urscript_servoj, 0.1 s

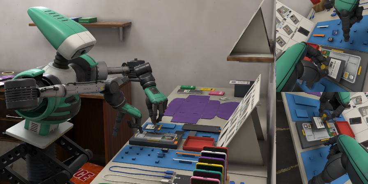R joints 144 64 -121 132 96 -50 23, 438 -111 74, -10 0 -100, 71 71 -7, 70, tips 16 -11 123, 15 105 124, 7 43 74, -10 40 66, -21 39 59. L joints 101 47 -76 120 72 -67 33, 507 30 85, 3 -3 -100, -74 68 -4, 4, tips 16 -36 125, 25 -55 126, 6 -55 125, -10 -43 56, -22 -42 51. Torso joints 129. Base. Camera 907 -1483 614, -29 92 -25, 96 29 -2
servoj([2.5189, 1.1202, -2.1060, 2.3081, 1.6729, -0.8758, 0.3990]) # right
rq_move(69) # right
set_thumb([0.016, -0.011, 0.123]) # right
set_index([0.015, 0.105, 0.124]) # right
set_middle([0.007, 0.043, 0.074]) # right
set_ring([-0.010, 0.040, 0.066]) # right
set_little([-0.021, 0.039, 0.059]) # right
servoj([1.7654, 0.8250, -1.3262, 2.0975, 1.2530, -1.1626, 0.5677]) # left
rq_move(243) # left
set_thumb([0.016, -0.036, 0.125]) # left
set_index([0.025, -0.055, 0.126]) # left
set_middle([0.006, -0.055, 0.125]) # left
set_ring([-0.010, -0.043, 0.056]) # left
set_little([-0.022, -0.042, 0.051]) # left
set_torso([0.129])
set_base([0.000, 0.000, 0.0000])

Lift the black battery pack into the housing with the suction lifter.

servoj([2.5184, 1.1180, -2.1058, 2.3082, 1.6721, -0.8746, 0.4017]) # right
rq_move(66) # right
set_thumb([0.015, -0.012, 0.123]) # right
set_little([-0.022, 0.039, 0.058]) # right
servoj([1.7391, 0.7578, -1.3506, 2.0532, 1.1867, -1.1427, 0.5965]) # left
rq_move(255) # left
set_thumb([0.017, -0.047, 0.122]) # left
set_index([0.023, -0.048, 0.123]) # left
set_middle([0.006, -0.049, 0.123]) # left
set_ring([-0.010, -0.043, 0.057]) # left
set_base([0.000, 0.000, -0.0001])
